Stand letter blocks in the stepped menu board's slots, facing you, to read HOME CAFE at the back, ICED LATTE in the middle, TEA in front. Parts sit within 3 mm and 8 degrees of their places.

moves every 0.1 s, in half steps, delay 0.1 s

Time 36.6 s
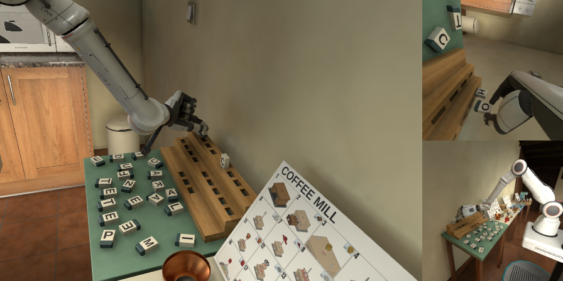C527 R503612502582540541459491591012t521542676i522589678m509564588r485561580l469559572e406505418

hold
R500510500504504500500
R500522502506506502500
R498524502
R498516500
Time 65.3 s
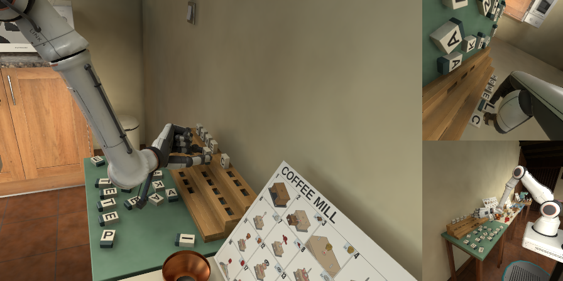C527 R506619461590519539460500592012t522543676i522589678m510564589r486561580l469559572e416510400

R498542500
R498534498
R498524498
R498516498
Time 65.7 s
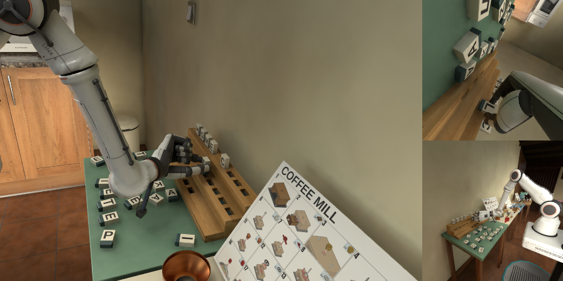C527 R506628461590520538461501592012t522543676i522589678m510564589r486561580l469559572e421515401

R498514498
R498508498
hold
R498500500
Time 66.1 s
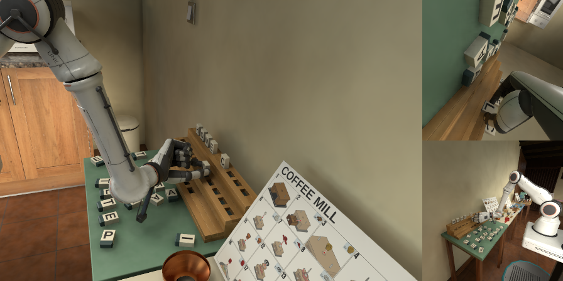C527 R506631461590520538461501592012t522543676i522589678m510564589r486561580l469559572e423518401

hold
Rt500508498i501493499
Rt500504499i500497499
R498500498t500499500i500500499
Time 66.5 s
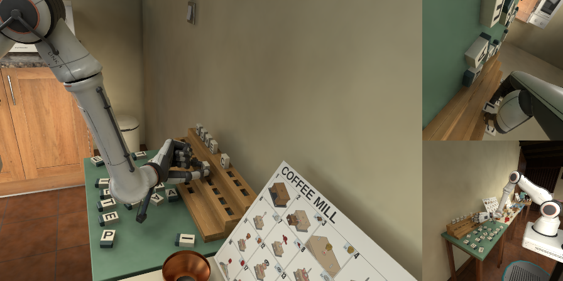C527 R506631461590520538461501592012t522543676i522589678m510564589r486561580l469559572e423518401

R500500498i500501500
Rt500498500i500501500
R498498496t500498500i500502500
R496498492t500497500i500502500
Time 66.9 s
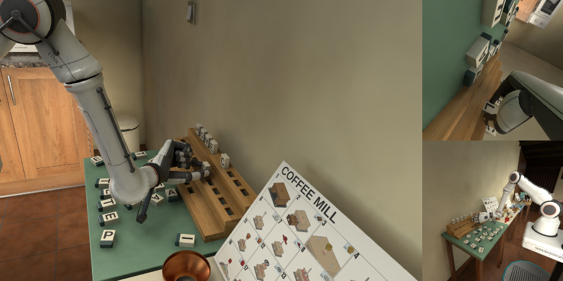C527 R506632461590520538461501592015t522541676i522591678m510564589r486561580l469559572e423518401

R488494490
R478490489m500500501r500500501l500500501
R468486491498500506500
R464482497495500516500i500501500m499501505r500500504l500500504
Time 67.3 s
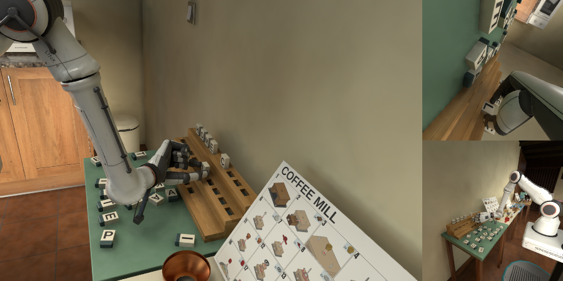C527 R504631459590520538461501592019t521538676i522593678m510564590r486561580l469559573e422517400

R462480507491502532500t500499500i500502500m499498509r500500506l501497506
R461484517486504546500m500499506r500498506l501498504
R459488524482504555500m500497507l501497507
R457490530482504559500m500498506r500496506
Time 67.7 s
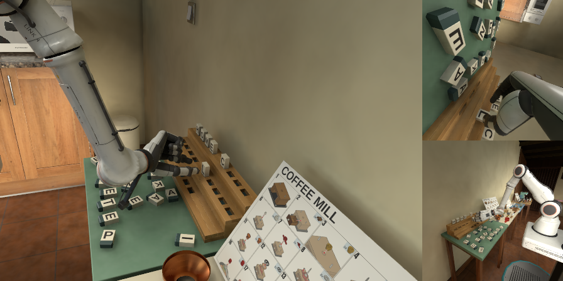C527 R495629460584541535462499592020t521538676i522596678m509562597r486560586l469557578e412505401

R461492533482504557500l501498504
R467498531484504549500m500500503r500498504l501500502
R473500529486504544500m500501502r500500503
R475502529488502542500r500501502l500500501
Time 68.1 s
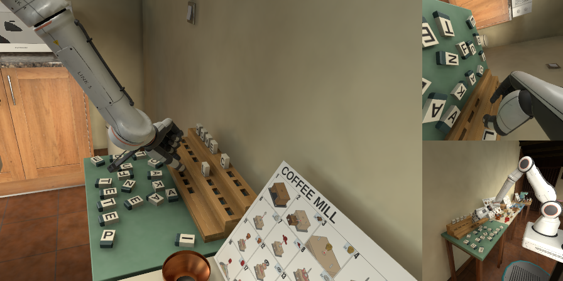C527 R486630467561575525466496594019t522538676i522596678m509560603r486556592l470555583e402498405

R477504527488502540500m500501502l500500501
R477506525488504540500m499501502
R479506525488504540500
R483508525488504540500
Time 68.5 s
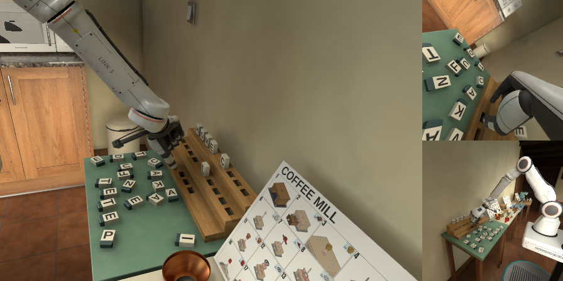C527 R480633473536592517470495595019t522538676i522596678m509561605r486557594l470555585e403499409

R485512523488504544500
R487512522486504546500m500501500
R493512516486504544500
R498512512489504538500
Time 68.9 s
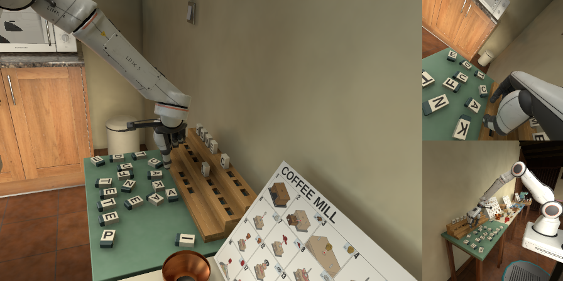C527 R475636477505600506474495596020t521538676i522596678m508561605r486557594l470555585e411508414

R500510506493504530500
R500506502495502522500
R500502500498502512500
hold
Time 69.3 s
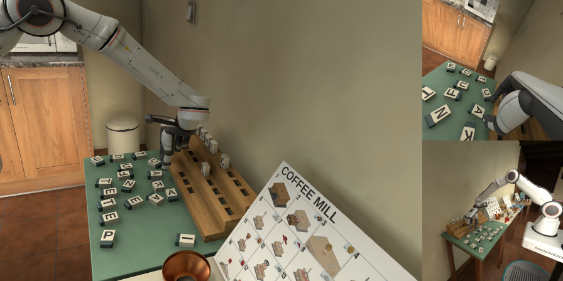C527 R474638479482598499477496597020t521538676i522596678m509562605r486557594l470555585e419519418

hold
R490514496
R484532493
R486538495
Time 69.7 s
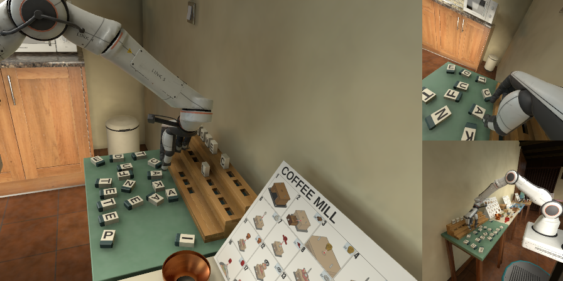C527 R473639479480598499477496597020t521538676i522596678m509562605r486557594l470555585e420520418

R496532498
R500524498
R500516498
hold
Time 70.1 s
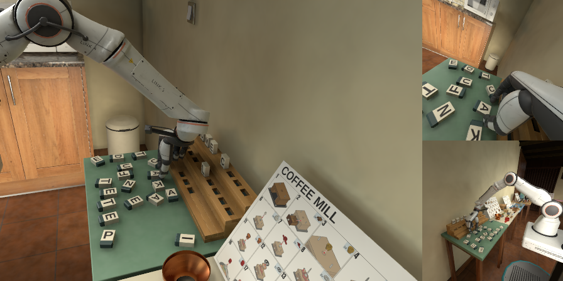C527 R472647478480598499477496597020t521538676i522596678m509562605r486557594l470555585e421523419

hold
hold
hold
Rt500502500i500498500
Rt500504500i500496500
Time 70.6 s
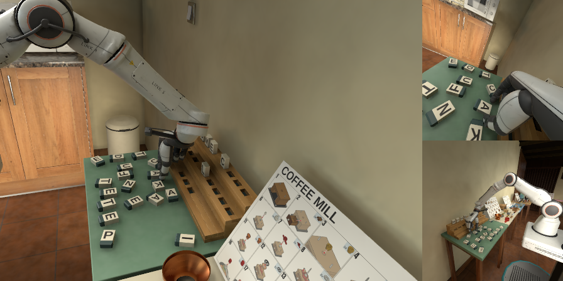C527 R472648478480598499477496597020t521538676i522596678m509562605r486557594l470555585e422523419

hold
Rt500504500i500496500
Rt500503500i500496500
Rt499503500i500496500
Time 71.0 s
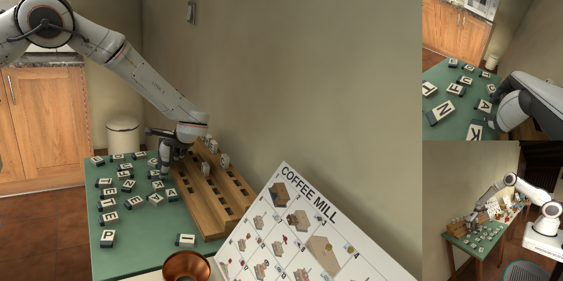C527 R472648478480598499477496597014t522542676i522592678m509562605r486557594l470555585e422523419

Rt499499500i499499500
R498500498t500503499i500496499m500500499r500500499l501500499
Rt501507498i501492498m500500495r500500496l501500496
Rt501510497i501491497
R500496498t501509498m500500495r500500496l501501496
R504484496502500496500t501510498i501491498m500500496r500500496l501501496
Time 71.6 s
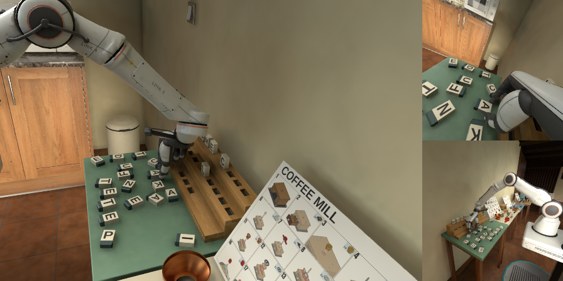C527 R472648478480598499477496597012t521543676i522590678m509562601r486557591l470556582e422523419

R508470492504500490500m500500496r500500496
R519454483507500478500m500500496r499501496l500501497
R529444473511500464500t501509498m500500496r499501496l500501497
R545434462518498453500m500500496r500501496l500501497
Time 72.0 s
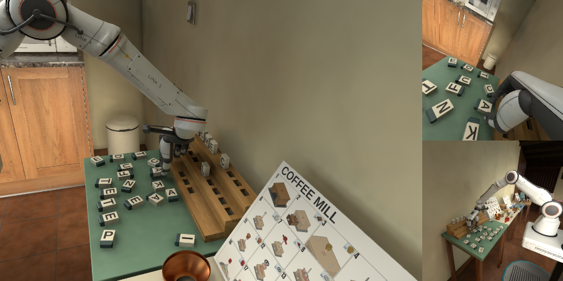C527 R475643477489599502477495597011t522544676i522590678m509562596r486557586l470557577e418517416

R556430452520498447500m500500496r500501496l500501497
R564430448520498447500m500500496l500501497
R568432447520498447500
R572436447518498447500m500502498r499502498l500501499
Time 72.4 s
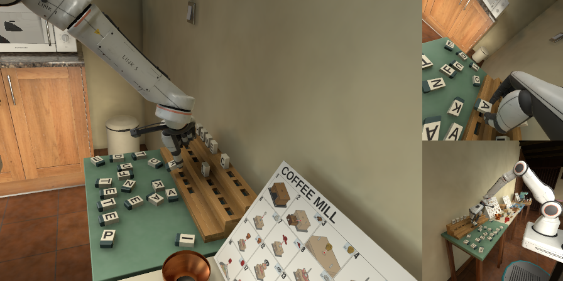C527 R489628468526595516474491596011t522544676i522590678m509562591r486558581l469558574e408503407

R574440445518498447500
R574444447520498445500
R576448447520498443500r500502499
R574456449522498437500
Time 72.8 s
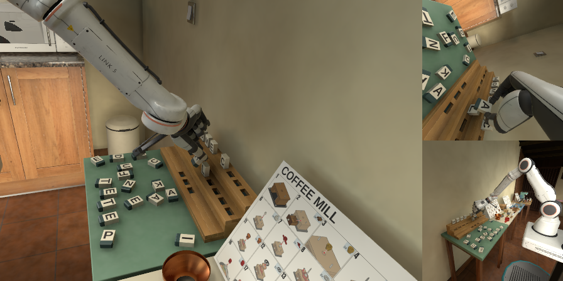C527 R506613457561574529468489594012t522544676i522590678m509564589r486560580l469559572e405498398

R566468454524498435500
R547484466522498439500
R529496479518498449500
R514504489514500460500
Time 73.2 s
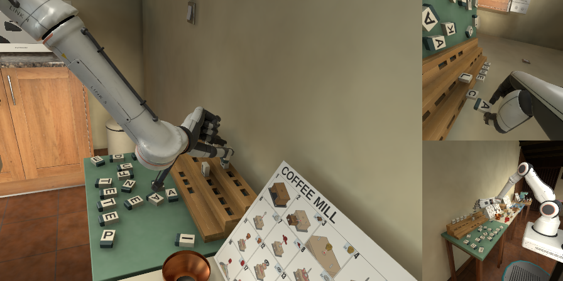C527 R521604448585535539462490592012t522544676i522590678m509564589r486561579l469559572e411504392

R504506496511500472500
R498504502
R498502502502500494500
hold
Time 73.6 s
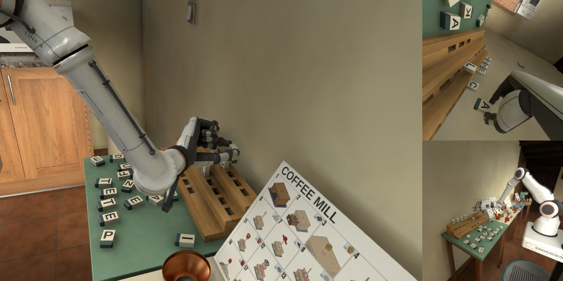C527 R524604446590514541460491591012t522544676i522590678m509564589r486561579l469559572e418510390

hold
hold
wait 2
R496500502
hold
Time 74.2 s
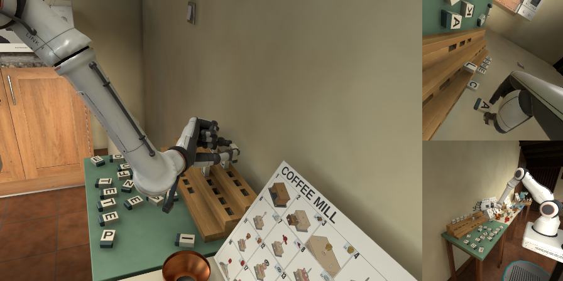C527 R524604446590513541460492591012t522544676i522590678m509564589r486561579l469559572e418511391

R498498500
hold
hold
R500514500506498502500
R500530500510498504500
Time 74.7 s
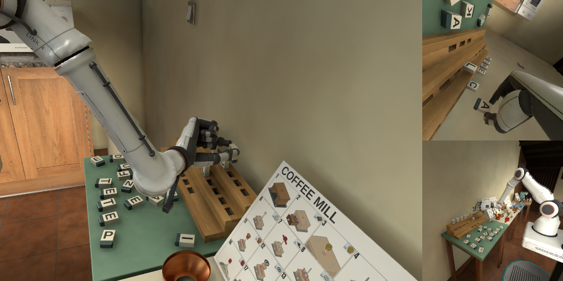C527 R524604447590513541460491591012t522544676i522590678m509564589r486561579l469559572e418511391

R500538500
R498534502
R498532502502500498500
R498532504
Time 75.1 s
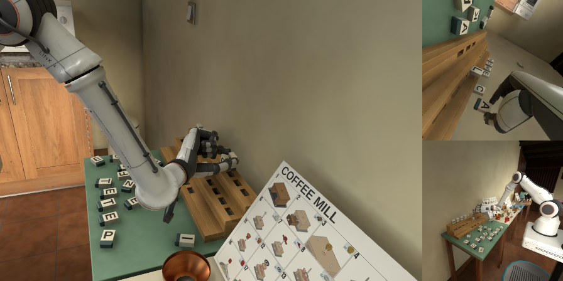C527 R524612447590513542459487590012t522544676i522590678m509564589r486561579l469559572e423517390

R498528504
R498520502
R498516500
R500514500
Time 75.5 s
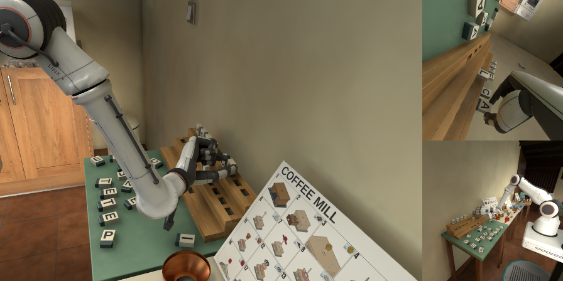C527 R524618448590512542459486590012t522544676i522590678m509564589r486561579l469559572e426522391

hold
R498500500
hold
R498498500
hold
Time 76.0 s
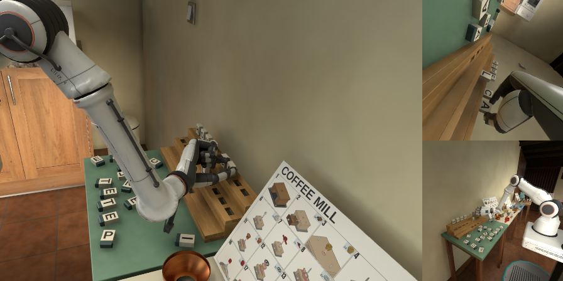C527 R524620448590512542459486590012t522544676i522590678m509564589r486561579l469559572e427524391

hold
hold
R498496498
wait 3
R500500500t500504499i501495499
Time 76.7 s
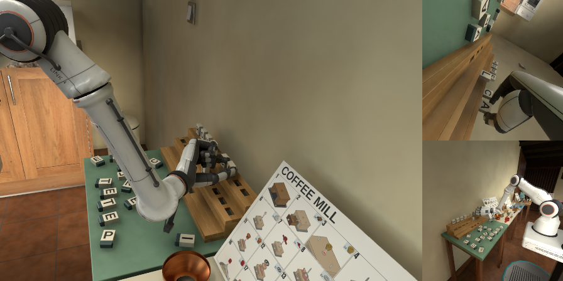C527 R524619448590512542459486590012t522544676i522590678m509564589r486561579l469559572e427523391

Rt500499500i500499500
R498500498i500501500
Rt500498500i500502500
R498498494t500498500i500502500
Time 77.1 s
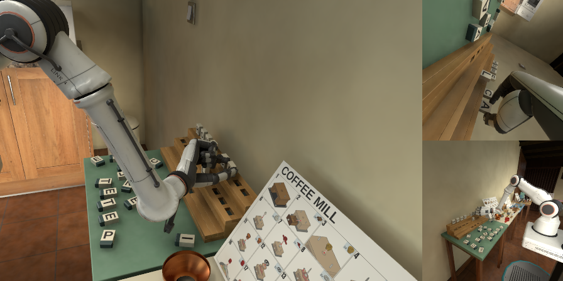C527 R524620448590512542459486590014t522542676i522591679m509564589r486561579l469559572e427524391

R494496492t500497500i500502500
R484492489t500497500i500503500
R476490487500500502500
R469488479498502510500m500501504r500499502l500500503
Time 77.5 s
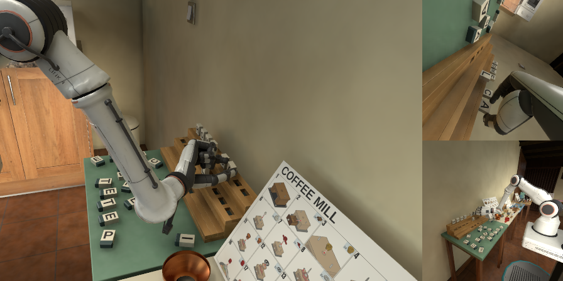C527 R523619446590512542459486590019t522539676i522594679m509564589r486561579l469559572e426523390

R467488469493504522500t500499500m500499508r500497509l501497507
R469490461489504538500i499500499m500498506r500498506l500498505
R474496453486504552500m500498510r500496506l501497507
R474504439486506562500r500497505l501499506
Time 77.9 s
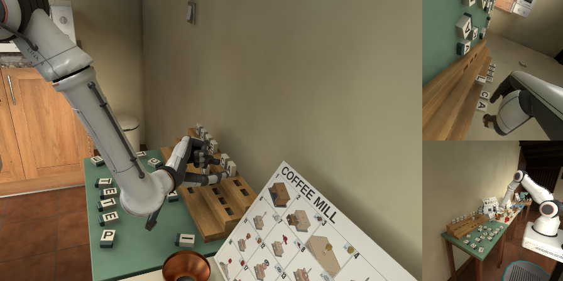C527 R516618440588528539464484592020t522538676i522596678m509563596r486558586l469557578e420513387

R475512429483508567500m500499507l501498504
R479518427482510565500m500500503r500500503l501500502
R483520431482510563500m499500503r500501502l501500501
R487522433484508559500r500501502
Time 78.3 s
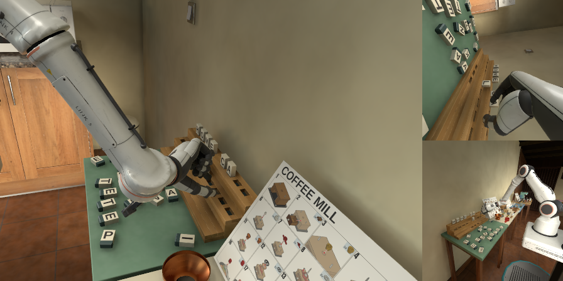C527 R510623425566568530477480595019t521538676i521596678m509561604r486555591l470555583e412504383

R490524438484508557500r500501502l500500501
R492526444484508555500
R494526452484508555500
R498526460484508555500
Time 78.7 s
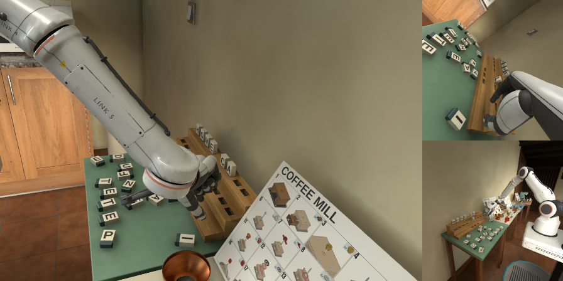C527 R506630411533593518491484598020t521538676i521596678m509562605r486557593l470556585e415508380

R501526468486508552500
R503522480486506546500
R502516488489504538500
R502510496491504528500
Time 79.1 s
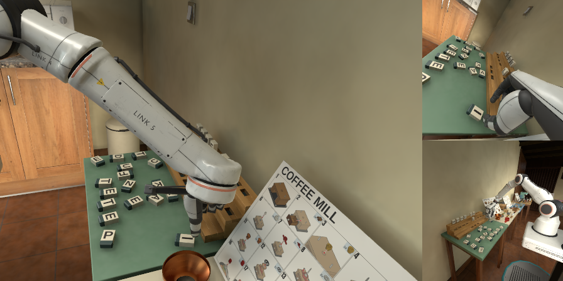C527 R504636403495600508501492600020t521538676i521596678m509562605r486557593l470556585e425522379

R500508498495502518500i501499500
R500502502498500508500
hold
hold
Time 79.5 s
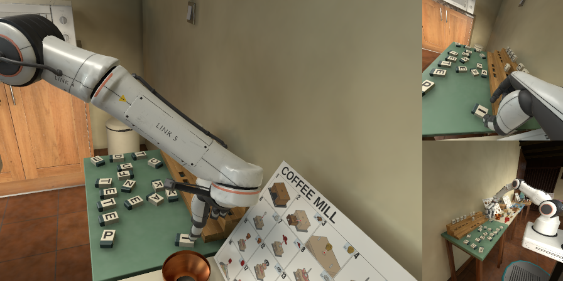C527 R503638402480598505503496600020t521538676i522596678m508562605r486557593l470556585e429530380

hold
R490516500
R482534499500502498500i499500500
R484538499
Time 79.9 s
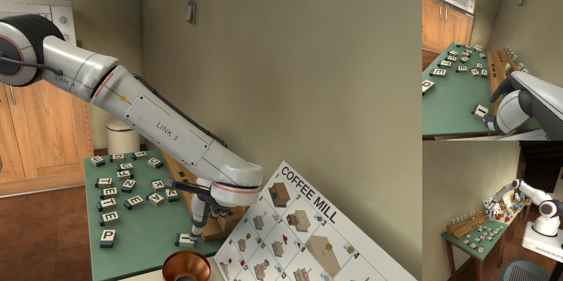C527 R503639402480598504503496600020t521538676i523596678m508562605r486557593l470556585e429530380

R494530500
R498524500
R500516500
R498506500
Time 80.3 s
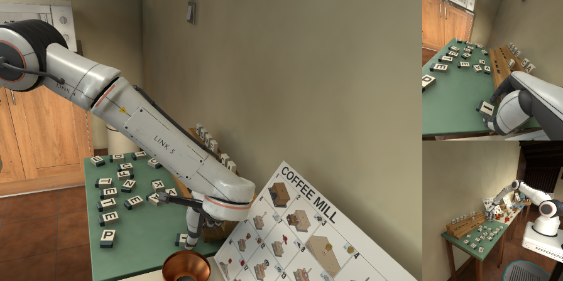C527 R501647402481598505504496600020t521538676i522596678m508562605r486557593l470556585e430532379

hold
hold
hold
Rt500504500i500496500
hold
